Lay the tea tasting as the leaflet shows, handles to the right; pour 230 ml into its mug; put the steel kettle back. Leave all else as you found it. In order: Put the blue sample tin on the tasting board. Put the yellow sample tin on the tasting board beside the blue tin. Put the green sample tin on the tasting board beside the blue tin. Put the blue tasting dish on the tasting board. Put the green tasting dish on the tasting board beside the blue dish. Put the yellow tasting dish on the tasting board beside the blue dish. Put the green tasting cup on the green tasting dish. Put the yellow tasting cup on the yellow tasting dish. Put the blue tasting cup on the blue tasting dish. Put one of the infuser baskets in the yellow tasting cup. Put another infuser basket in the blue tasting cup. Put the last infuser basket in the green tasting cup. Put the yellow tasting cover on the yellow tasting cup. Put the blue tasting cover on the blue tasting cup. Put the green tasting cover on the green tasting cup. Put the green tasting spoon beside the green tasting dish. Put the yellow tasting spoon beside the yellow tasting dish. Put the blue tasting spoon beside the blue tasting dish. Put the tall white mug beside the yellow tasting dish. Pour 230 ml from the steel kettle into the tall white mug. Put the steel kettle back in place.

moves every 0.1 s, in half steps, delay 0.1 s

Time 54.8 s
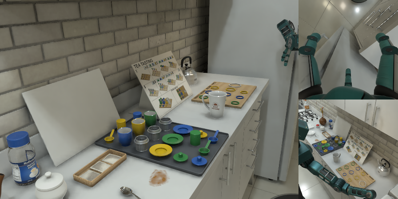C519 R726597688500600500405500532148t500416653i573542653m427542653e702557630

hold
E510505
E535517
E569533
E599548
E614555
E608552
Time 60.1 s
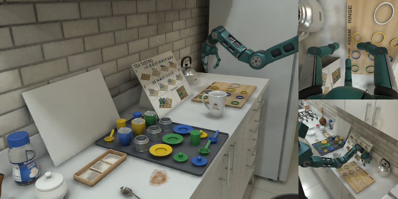C519 R582592655503598520550516415054t500465653i530517653m470518653e635571594

B500500570
B500500575
B500500579
R498498498 B500500583
B500500586
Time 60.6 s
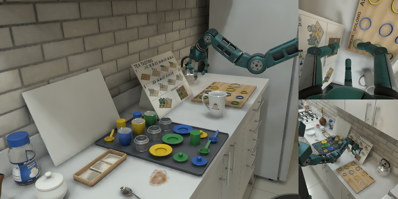C519 R557592618498598520570516431054t500465653i530517653m470518653e625571573

B500500588
B500500588
B500500588
B500500588
B500500586
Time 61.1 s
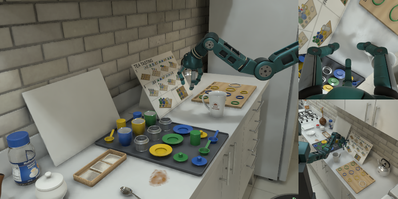C519 R542592566492598519588516456054t500465653i530517653m470518653e620570545

B500500583
B500500580
B500500576
R501500501 B500500571
B500500566
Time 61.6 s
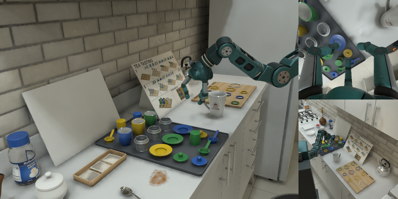C519 R543592517487598516597516483054t500465653i530517653m470518653e623570519

R500500503 B500500559
B500500553
B500500545
B500500538
R499500503 B500500529
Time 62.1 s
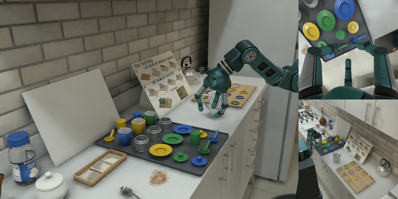C519 R550592488484598513599516501054t500465653i530517653m469518653e630571501

B500500521
B500500513
R499500503 B501500504
B507500492
B516500478
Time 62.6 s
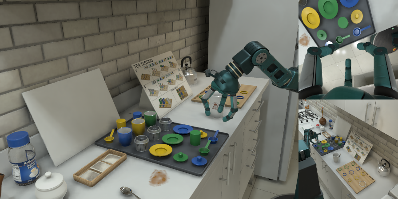C519 R554592477483598512598516507054t500465653i530517653m469518653e633571496

R497502499 B527499464
R494504497 B537498451
B547498441
R495504499 B553497434
B558496426
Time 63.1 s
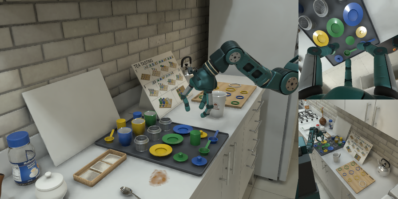C519 R538592487485598514599516494054t500465653i530517653m469518653e618571495

R498502504 B561495421
B564495421
B563496422
B560496425
B556496429
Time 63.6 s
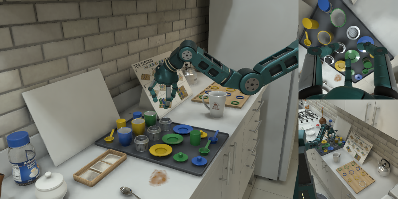C519 R504592517490598518592516465054t500465653i530517653m469518653e587571500

B550497436
B542498448
R503498499 B533498459
B523499471
B512499485
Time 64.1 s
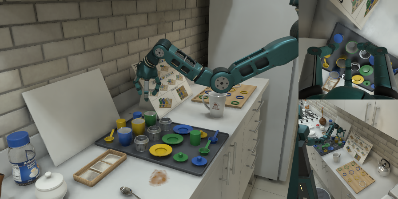C519 R489593540494598519584515448054t500465653i530517653m469518653e565571509

R505496496
hold
R504496500
hold
hold
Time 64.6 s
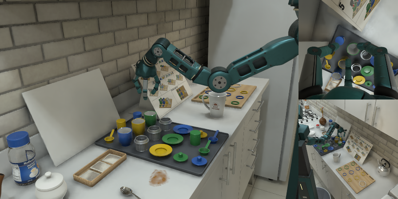C519 R488592543494598519583516446054t500465653i530517653m469518653e562571510

hold
hold
hold
E497500
E481499
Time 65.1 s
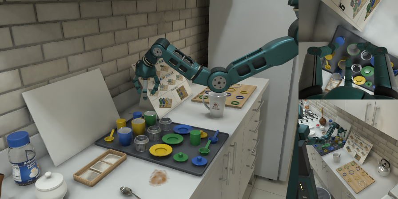C519 R488592543494598519583516446054t500465653i530517653m469518653e562571510

E453498
E418497
E386496
E364496
E354495
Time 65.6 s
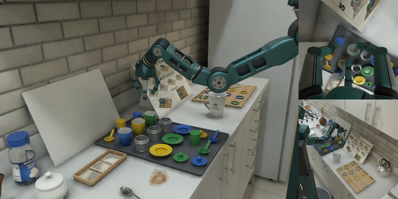C519 R488592543494598520583516446054t500465653i530517653m469518653e562571510

E359495
E377496
E408497
E444498
hold
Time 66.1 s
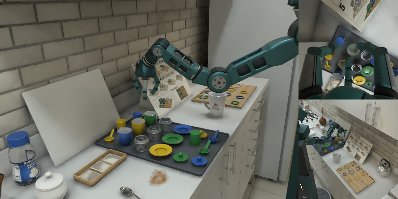C519 R488592543494598519583516446054t500465653i530517653m469518653e562571510

hold
hold
hold
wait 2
R489514502
R474532505
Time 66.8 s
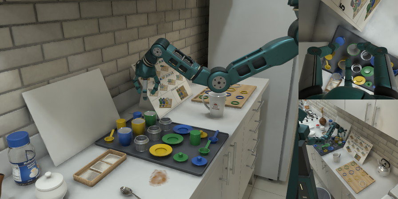C519 R488592543494598519583516446054t500465653i530517653m469518653e562571510

R458552509500502500500
R450562511
R456556510
R470544505501500502500
R485524503
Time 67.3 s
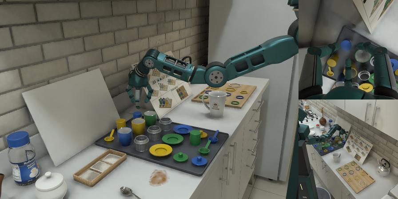C519 R479604546495598519582515445054t500465653i530518653m469518653e559564511

hold
hold
hold
R499518498
R499534498501502502500
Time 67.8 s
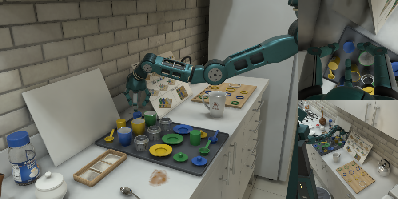C519 R477607546494598520582516445054t500465653i530518653m469518653e558563511

R499544498
R499542498
R499536498
R500526500
R500514500
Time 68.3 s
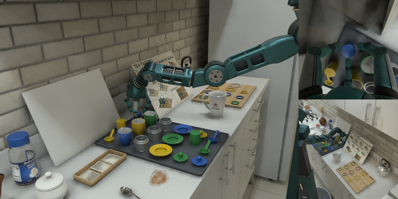C519 R476616546494598520582516445054t500465653i530518653m469518653e559564510

hold
hold
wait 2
Rt500503500i497498500m503498500
Rt500505500i495497500m505497500
Rt500505500
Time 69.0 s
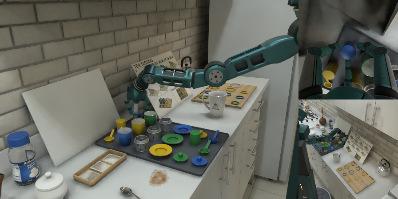C519 R476619546494598520582517445051t500466653i529517653m471517653e559564510

Rt500505500i495497500m505497500
Rt500505500i495497500m505497500
Rt500505500i495497500m505497500
Rt500500499i500500499m505497500
Rt500504498i495497498m505497498
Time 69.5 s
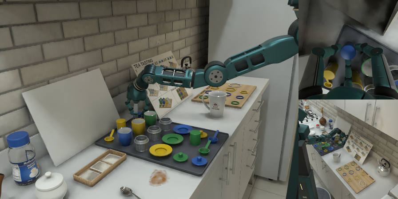C519 R476619546494598520582517445039t500472653i524514653m477513653e559564510

Rt500510496i488493495m511494495
Rt500511496i486492494m512493494
R500498500
R500482500t500510497m511494495
R498460501
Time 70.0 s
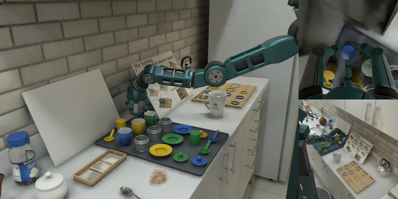C519 R476619546494598520582517445037t500473652i524514652m478513653e559564510

R498430501
R501408502
R509394503t500511496i487492494m512493494
R524396508499502498500t500510497i488492495m511494495
R551418519499506498500t500511496i486491494m513493494
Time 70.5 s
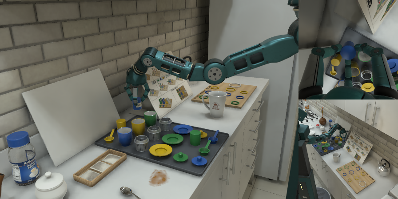C519 R477598546493598520582517445037t500473652i524514652m478513652e558562511

R578444530499510498500t500513495i484490493m514492493
R597476539499514498500t500514495i483489492m516491492
R604496544501516497500i483489492
R604510551501520497500i483489492
R600512556499522498500i483489492
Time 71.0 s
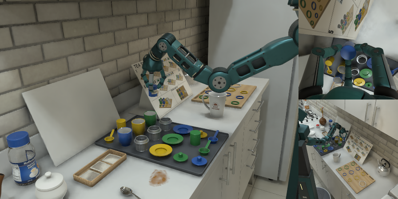C519 R499588555496598521576517437036t500473652i524514652m478513652e564572515

R596514561499524498500
R594516565500524500500
R591516569500524500500
R588516571499526498500t500512496i486490494m513492494
R585518574499526498500t500510497i487491495m512493495
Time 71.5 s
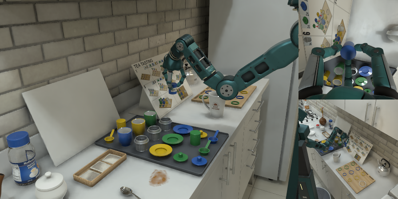C519 R521591569498598521562517424036t500473652i524514652m478513652e576583522

R581518576501526497500i488492495m511494495
R581520579501524497500i488492495
R577518581501524497500i488491495
R576520582502524499500i488491495
R572520584502524499500i488491495
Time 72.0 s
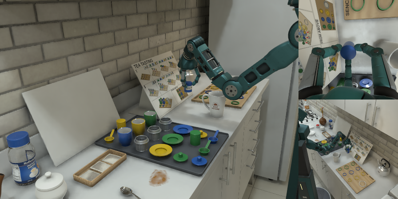C519 R544597590505598520542516411037t500473653i524514652m478513652e586587532

R571522585502524499500i488491495
R569520586502524499500t500511496i487491495m512493495
R567522587500524500500t500512495i486490493m514492493
R566522588500524500500t500513495i484489493m515492493
R566522588502522499500t500514495i483488492m516491492
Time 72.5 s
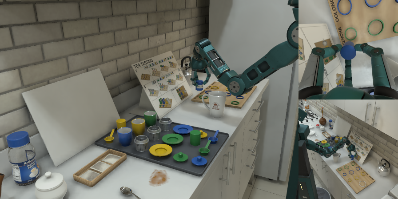C519 R563602612509598518522516404036t500473652i524514652m478513652e594587541

R566522588502520499500i483488492
R563522585503520501500i483488492
R558520581503518501500i483488492
R544522560503514501500i483488492
R527522537502508499500i484488492
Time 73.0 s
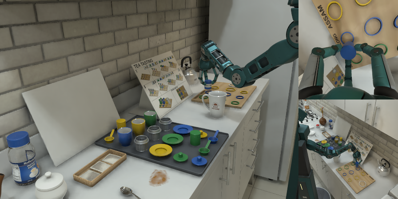C519 R579608634513598517505516401036t500473652i523514652m478513652e601581552

R513514516502504499500i484488492
Rt500510496i489491495m511494495
R499500498i489491495m511494495
Ri489491495m511494495
Ri489491495m511494495
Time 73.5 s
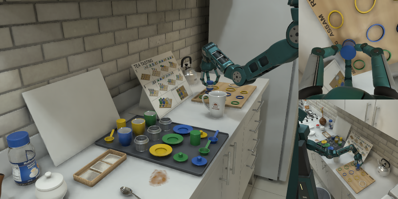C519 R582611637514598517502517401037t500473652i524514653m478513652e603580555

R500502500499500503500i489491495m511494495
R498506501498500504500i488491494m511494495
R498510501i488491494m511494495
R498510501498500501500i488491494m511494495
R500510500i489491495m511494495
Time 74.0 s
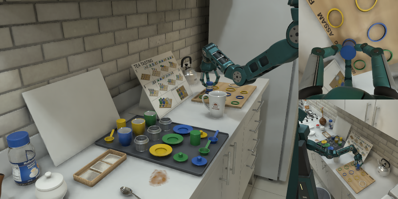C519 R581612637512598516502516401037t500473652i524514652m478513652e603580555

R502508499i489491495m511494495
R502510499i489491495m511494495
R500510500i489491495m511494495
R500510500i488490495m511494495
R500510500i488490495m511494495
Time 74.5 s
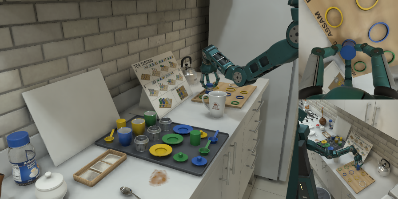C519 R581615637512598515502515401037t500473652i524514652m478513652e604580554

Ri488490495
Ri488490494m511494495
Ri488490495
Ri488490495
Rt500507497i491493496m508496496
Rt500503499i497497499m503499499
Rt500499500i501500500m499500500
Rt500499500i501501500
Rt500498500i502501500m499501500
Rt500498500i502501500m498501500
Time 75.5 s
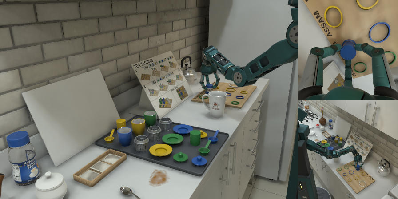C519 R581616637512598515502515401040t500471653i525515653m477514652e604581554

Rt500495500i504503500m494503500
Rt500495500i505503500m494504500
hold
hold
R500496500
R500480500
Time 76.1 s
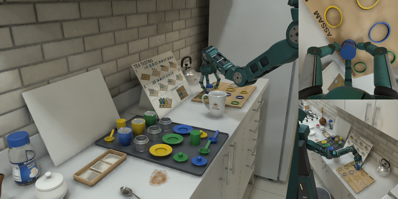C519 R581616637512598515502515401053t500465653i531518653m470517652e604581554

R497462495
R477456469501494502500
R455464439502486503500
R439478415503480505500
R434486407503478505500
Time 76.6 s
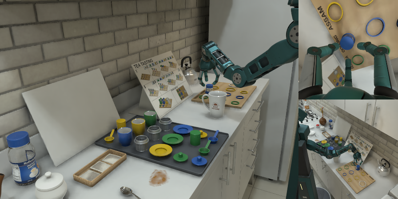C519 R577608631510598517506517402054t500465653i531518653m470517652e602582552

R430490405502478506500
R431490407503478508500
R431492407503476508500
R431492407502474506500
R430490405502474506500
